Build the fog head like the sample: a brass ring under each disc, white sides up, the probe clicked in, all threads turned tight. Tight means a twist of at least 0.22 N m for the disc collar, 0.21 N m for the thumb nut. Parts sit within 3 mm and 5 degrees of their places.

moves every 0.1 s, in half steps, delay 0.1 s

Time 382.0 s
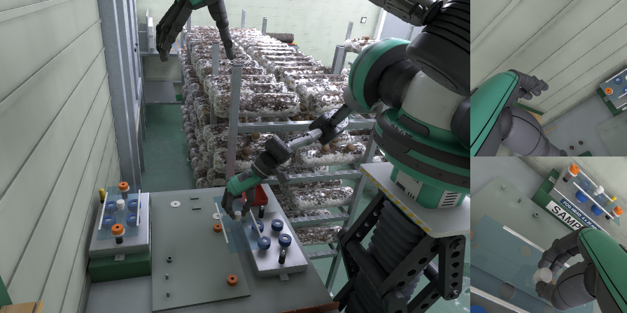C529 R516647434500600500402500479013t515532624i524561625m506560625r490542556l478542551e591607510 L485529396501600500597499522096t515512623i521394624m504394625r487393622l472396602e567510345

R597502512
R583516510
R560524505
R534530502
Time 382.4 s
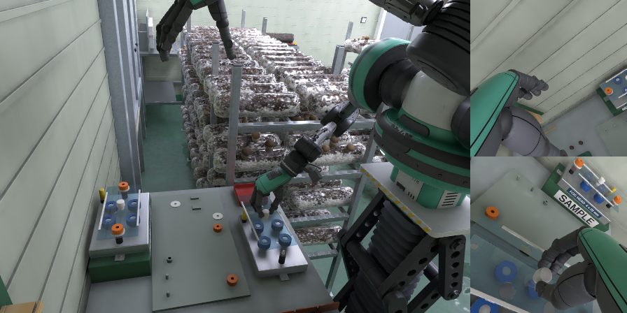C529 R536649436500600500402500479013t515532624i525561625m506560625r490543556l478542551e601602517 L486529396501600500597499522096t515512623i521394624m504394625r487393622l472396602e567510345

R514524502
R506512501
R500502500
hold
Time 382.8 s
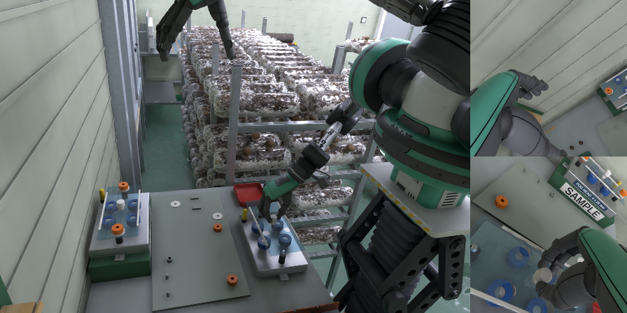C529 R538652436500600500402500478013t515532624i525561625m506560625r490543556l478542551e603602517 L485529396501600500597499522096t515512623i521394624m504394625r487393622l472396602e567510345

hold
R500500500498502500500
R500502500498504500500t503515495i498491497
R500504502498506502500
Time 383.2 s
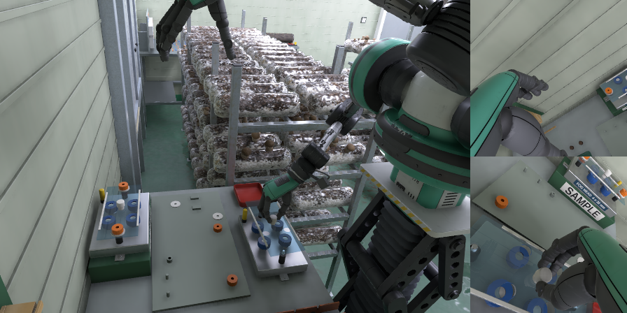C529 R538652436500600499402500480013t515532624i525561625m506560625r490543556l478542551e604602517 L486529396501600500597499522096t515512623i521394624m504394625r487393622l472396602e567510345

R500506502496506501500
R500506502
R500506500
R500506500
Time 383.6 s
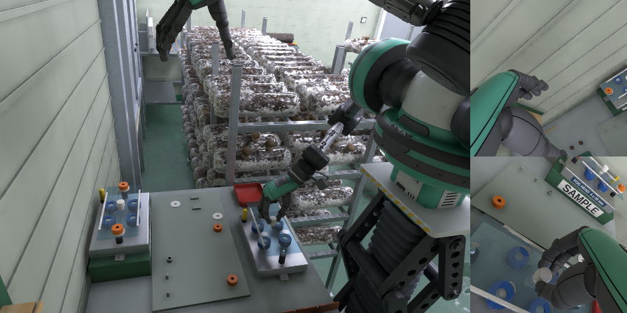C529 R538654437500600498402499482013t515532624i524561625m506559625r490543556l478542551e605602517 L486529396501600500597499522096t515512623i521394624m504394625r487393622l472396602e567510345

R500506500
R500506500
R500508500
R500498500
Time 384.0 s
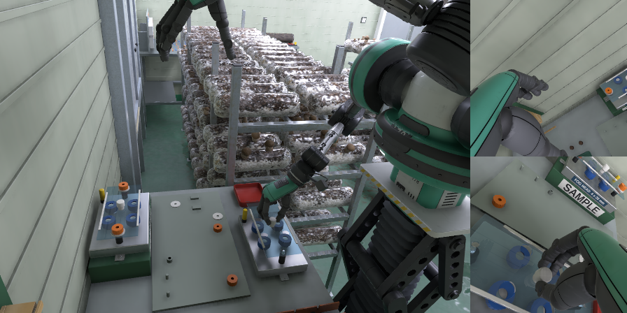C529 R538655436499600497402499482013t515532624i524561625m505559624r490543556l478542551e605602516 L486529396501600500597499522096t515512623i521394624m504394625r487393622l472396602e567510345

Rt502514496m501495498
hold
hold
hold
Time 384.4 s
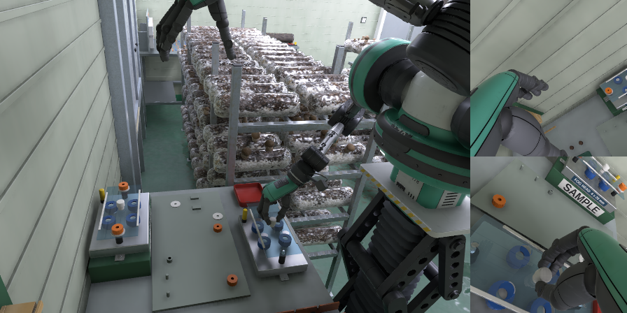C529 R538654436500600498402499482014t516532624i524561625m507559625r490543556l478542551e605602516 L485529396501600500597499522096t515512623i521394624m504394625r487393622l472396602e567510345

hold
R502494500
R502490500
R500492500
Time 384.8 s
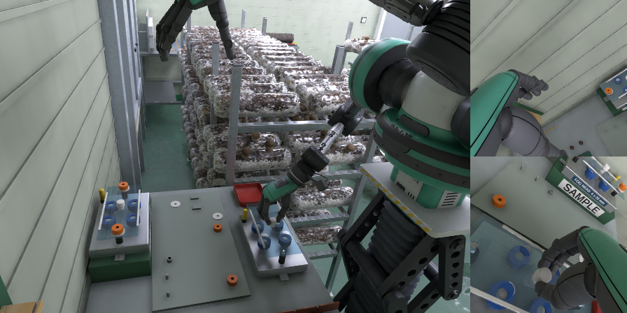C529 R538654436500600498402499482014t516532624i524561625m507559625r490543556l478542551e605602517 L486529396501600500597499522096t515512623i521394624m504394625r487393622l472396602e567510345

hold
hold
hold
R502498500500500502500
R502498500502498502500
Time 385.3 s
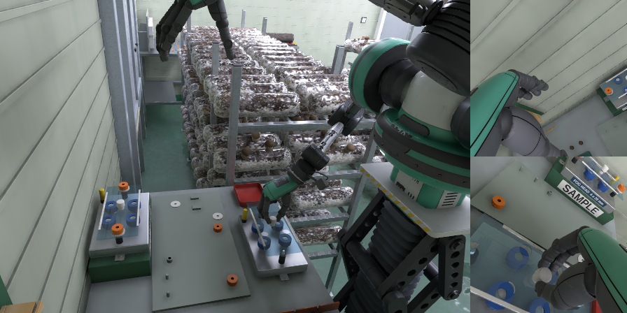C529 R538653436499600498402499482014t516532624i524561625m507559625r490543556l478542551e605602517 L485529396501600500597499522096t515512623i521394624m504394625r487393622l472396602e567510345

R502500500502496502500
R500504500
R500506500
R500506500
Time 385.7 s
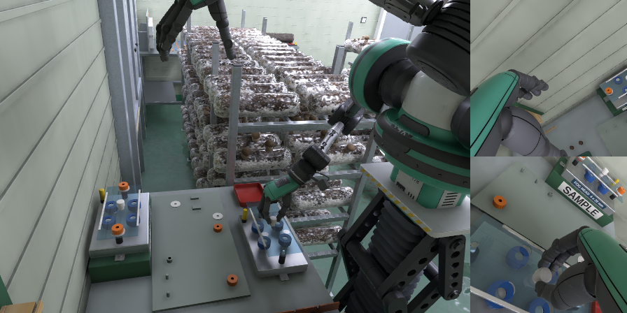C529 R538654437498600498402498480014t516532624i524561625m507559625r490543556l478542551e605602517 L485529396501600500597499522096t515512623i521394624m504394625r487393622l472396602e567510345

R502506500
R502506500
R500508500
R500508500
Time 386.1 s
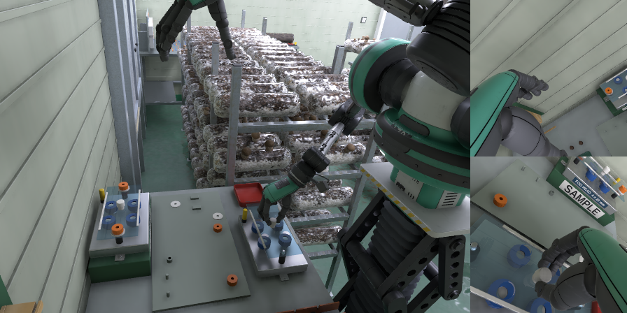C529 R538655437498600498402498480014t516532624i524561625m507559625r490543556l478542551e606602517 L485529396501600500597499522096t515512623i521394624m504394625r487393622l472396602e567510345

R500508500
R500508500
R500506500
R500504500
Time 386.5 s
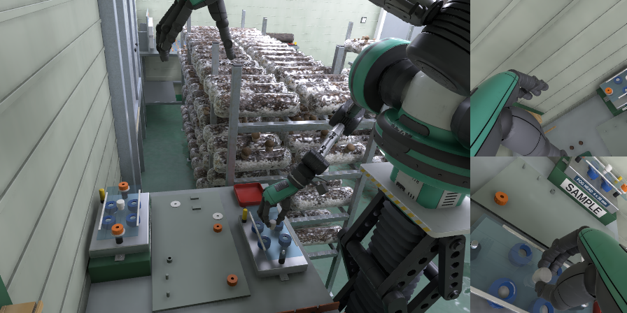C529 R538658437499600498402498480014t516532624i524561625m507559625r490543556l478542551e606602516 L485529396501600500597499522096t515512623i521394624m504394625r487393622l472396602e567510345

R500502500
R500502500
R500504500
R500506500
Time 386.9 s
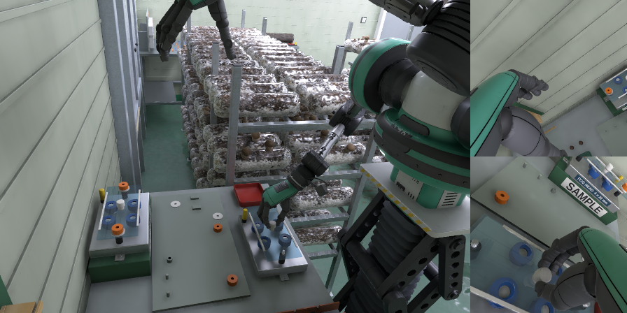C529 R538658437498600498402498480014t515532624i524561625m507559625r490543556l478542551e606602516 L486529396501600500597499522096t515512623i521394624m504394625r487393622l472396602e567510345

R500498500
hold
hold
hold
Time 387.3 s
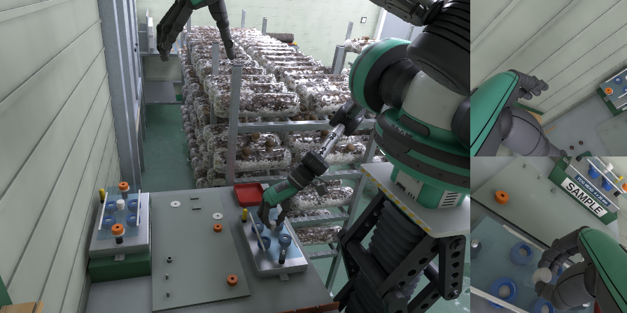C529 R538658437499600498402498480014t515532624i524561625m507559625r490543556l478542551e606602516 L485529396501600500597499522096t515512623i521394624m504394625r487393622l472396602e567510345

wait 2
R500500500t501512497i498493498m500497499
Rt500504499i499498499m500499499
Rt500499500i500501500m500501500
Rt500499500i500501500m500501500
Rt500498500i500502500m500502500
Rt500498500i500502500m500503500
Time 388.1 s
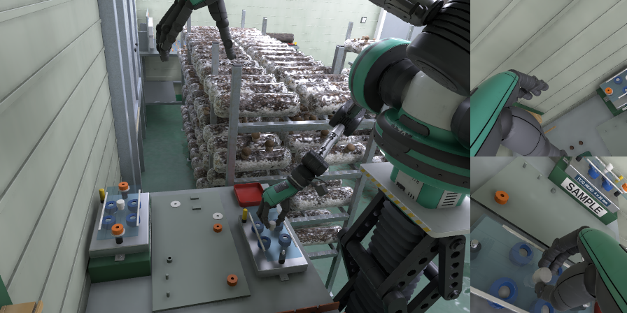C529 R538658437498600498402498480018t515530624i524563626m507561625r490543556l478542551e606602516 L486529396501600500597499522096t515512623i521394624m504394625r487393622l472396602e567510345

Rt500495500i500506500m500507500r500499501l500499501
Rt500496500i500505500r500499502l500500503
Rr500498506l500499504
Rr500499504l501497504
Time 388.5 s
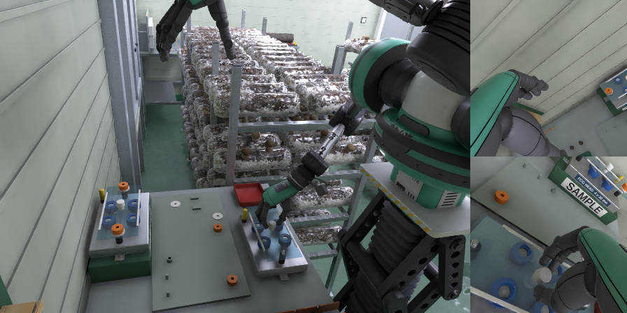C529 R538658437498600498402498480028t515525624i524569626m507568625r490541560l478541554e606602516 L486529396501600500597499522096t515512623i521394624m504394625r487393622l472396602e567510345

R502496500i499500500r500497504l501498505
R502486500r500498503
R498476502r500499503
R487466508500500498500l500500502
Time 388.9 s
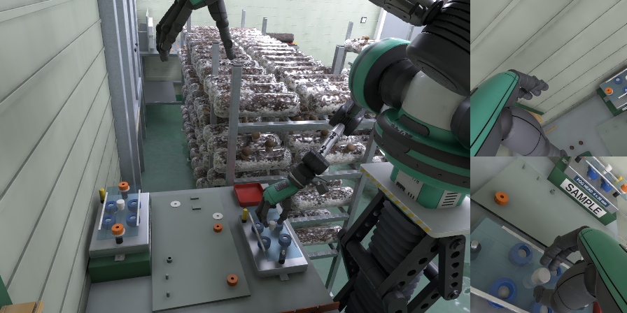C529 R538655437499600498402498481028t515525624i523569625m507568625r490539564l479539558e606602517 L486529396501600500597499522096t515512623i521394624m504394625r487393622l472396602e567510345

R476462515r500500502
R463474524502500498500r500500502
R456490527r500501501
R463504524r500501501
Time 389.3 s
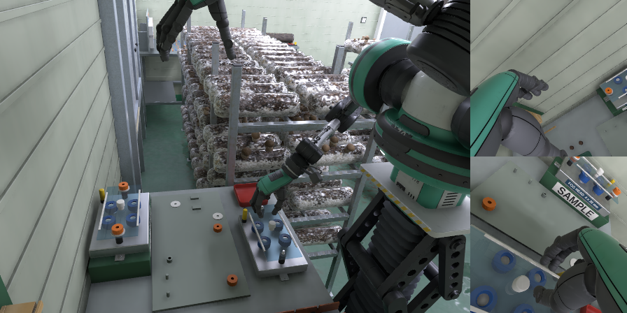C529 R531650441500600499402500481028t515525624i523569625m507568625r490539565l478539560e601600519 L486529396501600500597499522096t515512623i521394624m504394625r487393622l472396602e567510345

R474508517
R489506509
R496502503502500500500
hold
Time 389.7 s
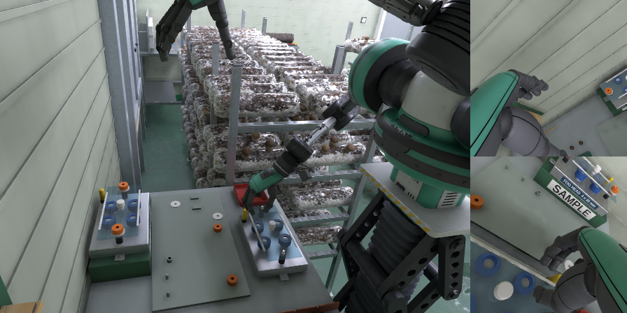C529 R528652444500600500402500481028t515525624i523569625m507568625r490540566l478539560e600599520 L486529396501600500597499522096t515512623i521394624m504394625r487393622l472396602e567510345

hold
hold
Rt500496501i500505501m499497498
Rt500485502i498517502m498484486
Rt500473501i495529500m499477469
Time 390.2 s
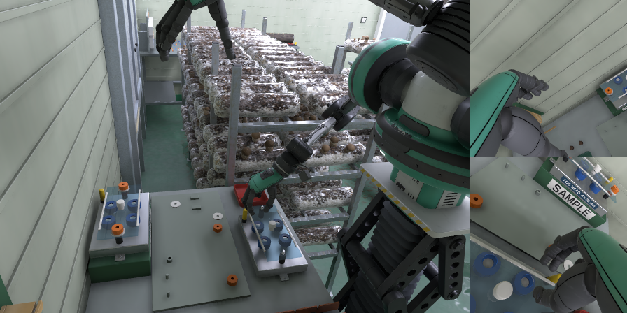C529 R527652444500600500402500481034t515520625i523575627m506562621r490540566l478539560e600599520 L485529396501600500597499522096t515512623i521394624m504394625r487393622l472396602e567510345

Rt500469498i493530497m500481459
Rt500477496i494520496m501492466
Rt500488497m501498484
Rm501499494
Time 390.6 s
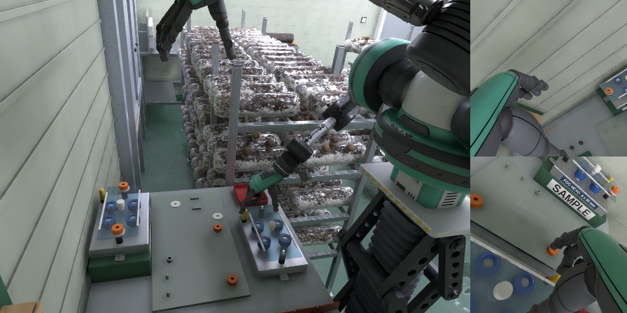C529 R528652444500600500402500481070t515489623i516605624m506543577r490540566l478539560e600599520 L486529396501600500597499522096t515512623i521394624m504394625r487393622l472396602e567510345

Rm500500497
hold
hold
R496490501500498500500t500505501i499496501
R489482507t500511502i499487502
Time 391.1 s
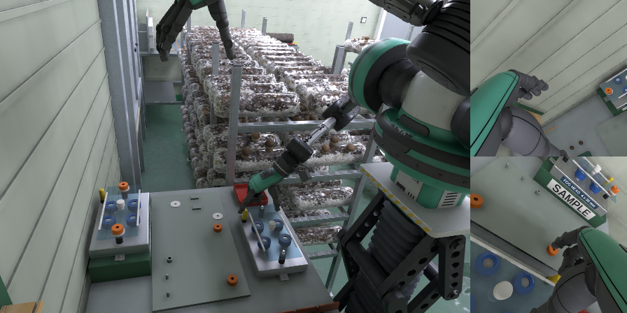C529 R527651444500600500402500480070t515489623i515605624m506544575r490540566l478539560e599599520 L486529396501600500597499522096t515512623i521394624m504394625r487393622l472396602e567510345

R474484517500496500500t500515501i499483497
R458494527500494500500t500513496i500486494
R445506537500494500500t500510492i501489487
R436518542500494500500t500510485i501489486
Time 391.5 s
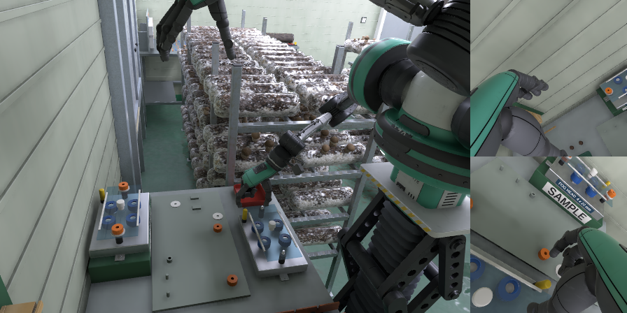C529 R520650449500600500403500477043t515506621i515584618m506544575r490540566l478539560e595595523 L486529396501600500597499522096t515512623i521394624m504394625r487393622l472396602e567510345

R432528544500494500500t501510486i500496492
R434534542500492500500t500505491i500497495
R438540541500492500500t500501498i500501500
R441544539500494500500t500503500i501496499m500500498r500500499l501500499
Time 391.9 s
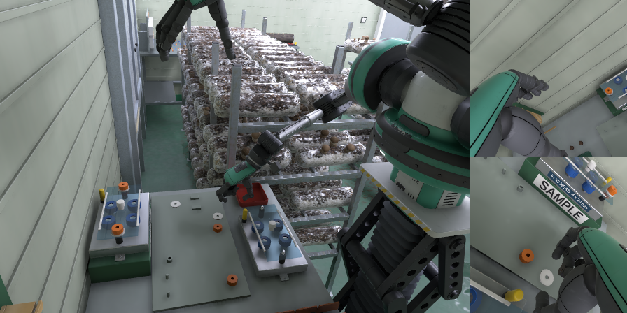C529 R504658459501600500404501471031t516515608i516578609m506544575r490540566l478539560e590593523 L485529396501600500597499522096t515512623i521394624m504394625r487393622l472396602e567510345

R445552535500494502500t500501500i500501500m500500499r499500500l501500500
R452558530500492502500t500504499i500497499m500500499r500500499l500500499
R469558520t500506498i500495498m500500497r500500497l500500497
R483554510500496500500t500508499i501492498
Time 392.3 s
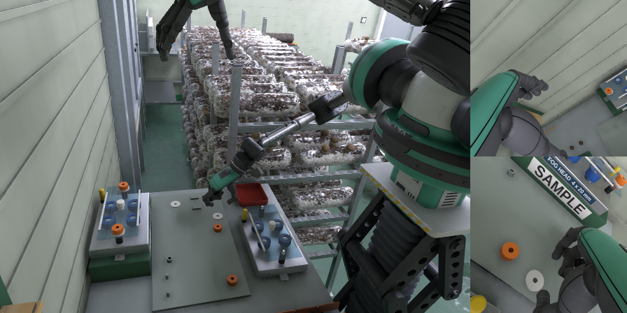C529 R496668464500600500406500467026t516519608i516575608m506544573r490540565l479539558e585596520 L485529396501600500597499522096t515512623i521394624m504394625r487393622l472396602e567510345

R496546503500496500500t501499499i500501500m500500502r500500502l500500501
R498532500500496502500r500500502l500500502
R502516498r500500502
Rt500498500r500500501l501500501
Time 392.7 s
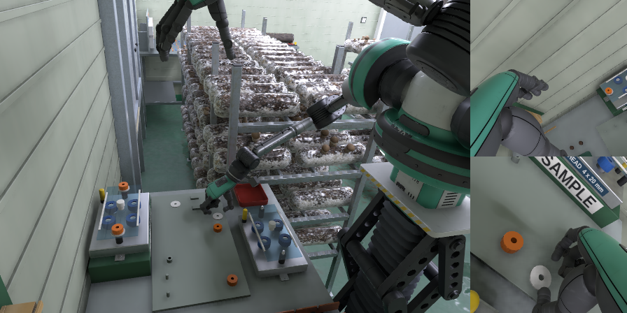C529 R496676465500600500406500465027t517518607i516576608m506544575r490540565l478539559e584598517 L485529396501600500597499522096t515512623i521394624m504394625r487393622l472396602e567510345

R502500500
R500500500
hold
R500504500
R500508500
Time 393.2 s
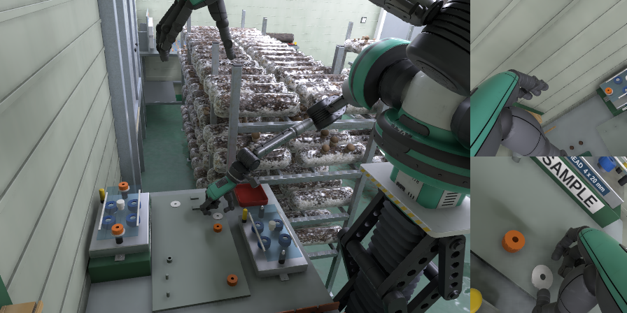C529 R496676465500600500406500465027t516518607i516576608m506544575r490540566l479539560e584598517 L485529396501600500597499522096t515512623i521394624m504394625r487393622l472396602e567510345

R502508500
R502508500
R502508500
R500508500
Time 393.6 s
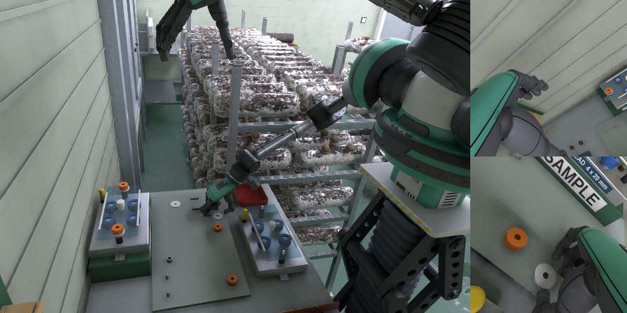C529 R496678465500600500406500465027t516518607i516576608m506544575r490540566l479539560e585599516 L485529396501600500597499522096t515512623i521394624m504394625r487393622l472396602e567510345

hold
R500502500
R500502500
R500504500
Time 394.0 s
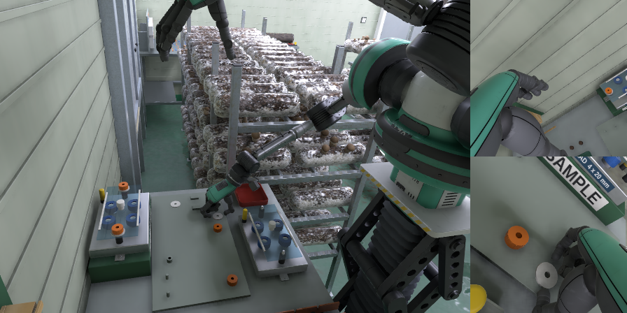C529 R496679465500600500406500465027t516518607i516576608m506544575r490540566l479539560e585599516 L485529396501600500597499522096t515512623i521394624m504394625r487393622l472396602e567510345

R500504498
R500504500
R500506500t499499500i500501500
R500500500
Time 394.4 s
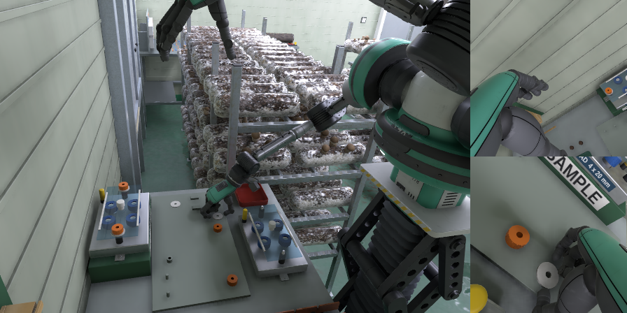C529 R496679465500600500406500465027t516518607i516576607m506544575r490540566l479539560e584600516 L486529396501600500597499522096t515512623i521394624m504394625r487393622l472396602e567510345

hold
R500500500
hold
hold
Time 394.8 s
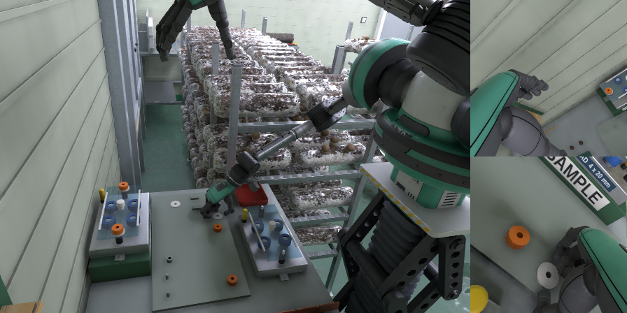C529 R496679464500600500406500465028t516517607i516577607m506544575r490540566l479539560e584600516 L486529396501600500597499522096t515512623i521394624m504394625r487393622l472396602e567510345

Rt501500500
hold
R498500502
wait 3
Rt500505500i500495500
hold
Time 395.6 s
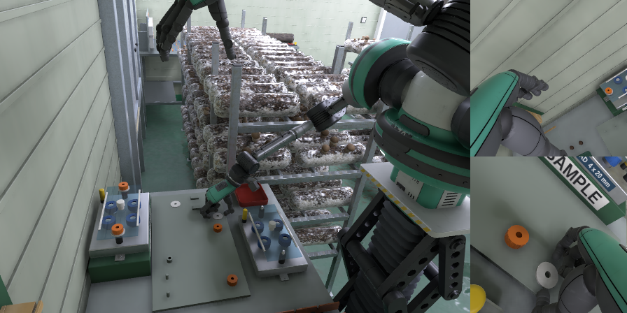C529 R495679465500600500406500465027t517518607i516576608m506544575r490540566l479539560e584600516 L486529396501600500597499522096t515512623i521394624m504394625r487393622l472396602e567510345

Rt500505500i500495500
R500502500i500495500
R500502500i500495500
Rt500501500i500495500
